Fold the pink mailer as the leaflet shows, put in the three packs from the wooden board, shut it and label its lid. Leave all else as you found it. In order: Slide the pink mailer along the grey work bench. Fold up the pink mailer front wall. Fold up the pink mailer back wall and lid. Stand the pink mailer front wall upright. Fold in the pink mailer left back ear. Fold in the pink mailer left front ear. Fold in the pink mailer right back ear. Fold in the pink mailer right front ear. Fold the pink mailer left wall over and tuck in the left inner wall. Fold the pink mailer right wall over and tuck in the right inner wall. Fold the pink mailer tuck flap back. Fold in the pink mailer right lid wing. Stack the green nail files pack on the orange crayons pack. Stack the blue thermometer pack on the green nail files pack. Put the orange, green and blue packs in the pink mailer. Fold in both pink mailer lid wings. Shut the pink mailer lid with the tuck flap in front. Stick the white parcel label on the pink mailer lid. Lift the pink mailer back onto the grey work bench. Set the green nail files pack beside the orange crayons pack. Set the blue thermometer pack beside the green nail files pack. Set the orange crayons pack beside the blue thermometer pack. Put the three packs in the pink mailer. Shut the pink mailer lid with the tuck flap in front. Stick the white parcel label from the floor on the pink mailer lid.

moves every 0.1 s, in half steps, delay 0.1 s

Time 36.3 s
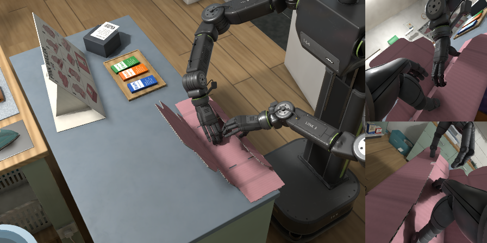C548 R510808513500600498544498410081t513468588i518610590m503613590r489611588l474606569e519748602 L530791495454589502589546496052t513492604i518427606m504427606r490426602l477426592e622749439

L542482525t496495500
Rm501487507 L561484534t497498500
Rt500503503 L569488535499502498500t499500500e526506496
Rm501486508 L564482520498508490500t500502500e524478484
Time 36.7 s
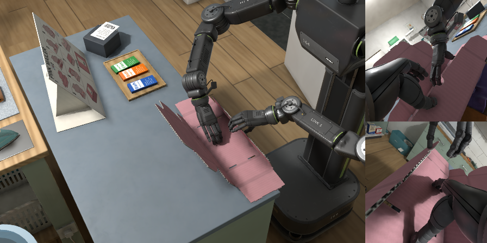C548 R510808513500600498545498410081t513468589i518610590m503613590r489611588l474606569e519747602 L537789499453588502588547496048t510487604i518427606m504427606r490426602l477426592e624750438

L553470499498518479500t501504500
Ri500499500 L544464474495526472500t501504500
Rt499503503m501485508 L541464456495530470500t501504500
L542474430494534474500t502504500
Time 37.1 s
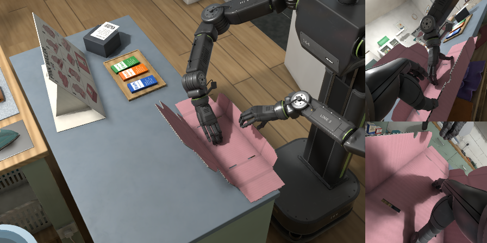C548 R510808513500600498545498411081t513468588i518610590m504612590r489611588l474606569e519747602 L547784497466594504593534484052t511492604i518427606m504427605r490426602l477426592e630739433

L544484410494538479500
Rm501484508 L546494392495540482500
Re502506493 L546496388497542486500e578402491
Rt499504504e501506491 L540496388498538488500e564418499
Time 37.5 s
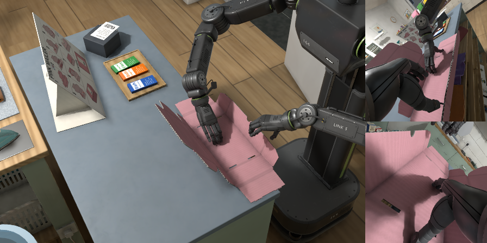C548 R510808513500600498544498410081t513468588i518610590m503612590r489611588l474606569e519747602 L556783481479598507589522461055t513494604i518427606m504427606r490426602l477426592e644723429

Rm501484508 L533494393496534491500e557454504
Ri500500499m501483508 L534496394496534491500
L538498393496538489500
Ri500501500 L533498414499532492500
